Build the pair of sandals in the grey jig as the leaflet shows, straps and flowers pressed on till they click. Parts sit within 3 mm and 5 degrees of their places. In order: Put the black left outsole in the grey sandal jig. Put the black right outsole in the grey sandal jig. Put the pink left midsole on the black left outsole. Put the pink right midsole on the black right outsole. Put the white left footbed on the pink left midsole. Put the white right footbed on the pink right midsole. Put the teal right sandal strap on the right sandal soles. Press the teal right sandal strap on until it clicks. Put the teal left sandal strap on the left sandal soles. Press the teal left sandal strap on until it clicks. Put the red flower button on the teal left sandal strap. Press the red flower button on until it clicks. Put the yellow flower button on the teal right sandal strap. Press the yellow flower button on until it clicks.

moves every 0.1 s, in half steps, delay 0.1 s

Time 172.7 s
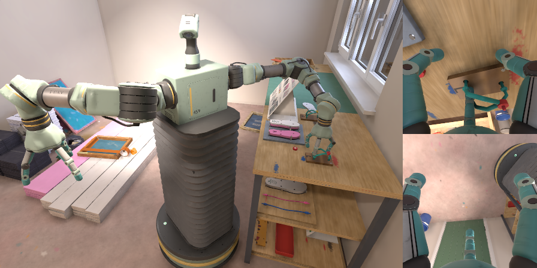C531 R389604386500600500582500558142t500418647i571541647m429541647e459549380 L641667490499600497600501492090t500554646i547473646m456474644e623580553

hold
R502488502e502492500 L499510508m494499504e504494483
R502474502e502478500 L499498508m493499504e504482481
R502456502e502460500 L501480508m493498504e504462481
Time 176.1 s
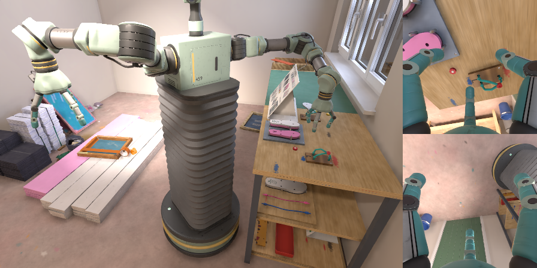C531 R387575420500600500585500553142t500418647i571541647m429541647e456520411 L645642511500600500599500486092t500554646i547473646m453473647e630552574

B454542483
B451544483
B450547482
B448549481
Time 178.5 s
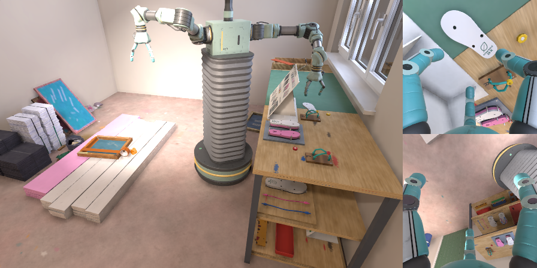C531 R412575619500600500597500525142t500418647i571541647m429541647e474520588 L685642626500600500590500456092t500554646i547473646m453473647e690552689

B474523491
B478520492
R497500499 B482516494
B486513495
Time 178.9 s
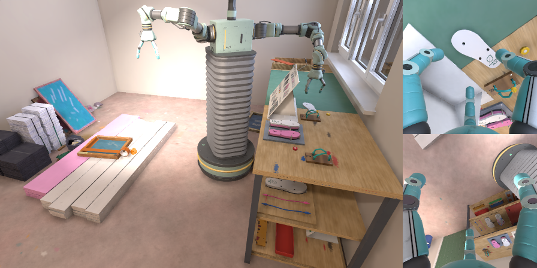C531 R417575636500600500598500522142t500418647i571541647m429541647e478520603 L690642635500600500589500454092t500554646i547473646m453473647e697552698

B490509497
B495505498
hold
hold
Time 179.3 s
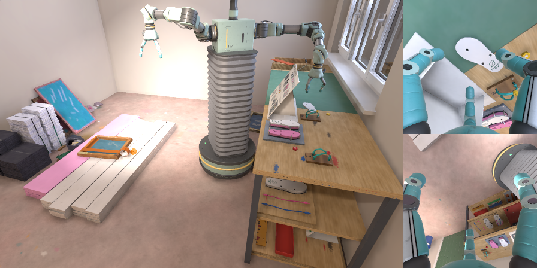C531 R420575643500600500598500521142t500418647i571541647m429541647e480520609 L692642639500600500588500453092t500554646i547473646m453473647e700552702

L495514498
L496536500
L494564501
L493584499500498500500
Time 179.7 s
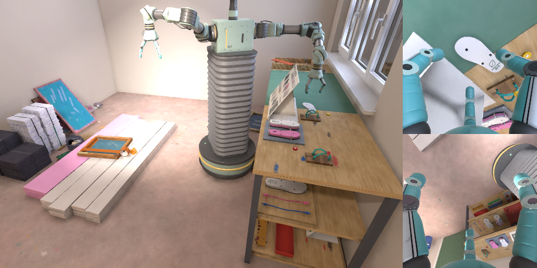C531 R419575642500600500598500521142t500418647i571541647m429541647e480520609 L692644638500600500588500453092t500554646i547473646m453473647e700553701

L492592498
L493592495
L494578497
L496566500
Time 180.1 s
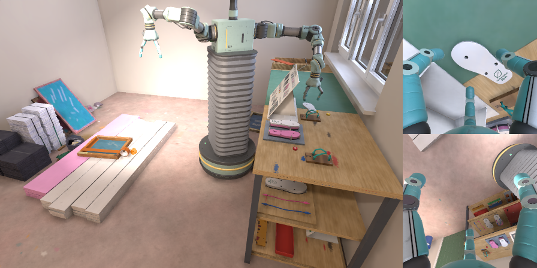C531 R420575642500600500598500521142t500418647i571541647m429541647e480520609 L691659638500600501589500453092t500554646i547473646m453473647e699559694

L497552502
L499540503t500496501i496502500m504502500
Lt500488501i489506500m510506500
L500504500t500488500m510506500
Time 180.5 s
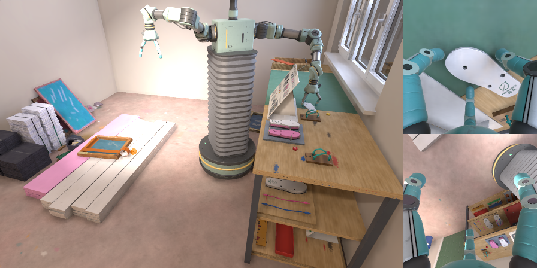C531 R419575642500600500598500521142t500418647i571541647m429541647e480520609 L690669637500600501589500453090t500553646i546473646m454474647e697564690

Lt500488500i489506500m510506500
L502502503t500500499i498501500m506503500
Lt500498500i497502500m504502500
hold
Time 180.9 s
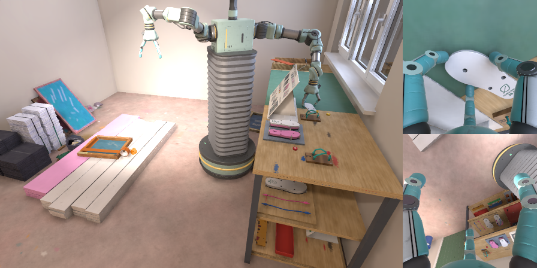C531 R419575642500600500598500521142t500418647i571541647m429541647e480520609 L690669637500600500589500454075t500543647i540477646m459476647e697564690

Lt500497500
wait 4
L502492503
L500478504
L502458503e505474509
